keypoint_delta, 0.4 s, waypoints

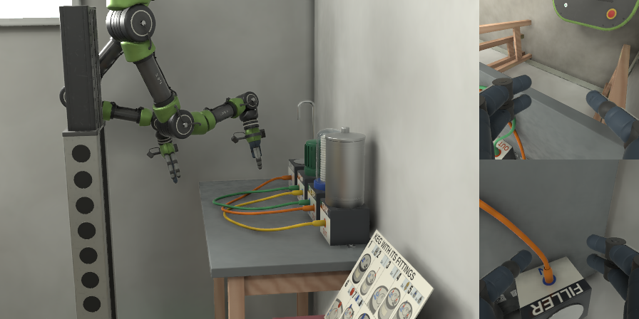R 62 530 2487, 16 89 42, -12 -41 91, 59, tips 0 -38 145, 12 37 147, -12 37 146. L -269 603 2525, 27 86 -42, -11 46 88, 59, tips 0 38 145, 12 -37 147, -12 -38 146. Base. Camera 1519, 0 21 98, 100 2 0

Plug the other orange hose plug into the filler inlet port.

done
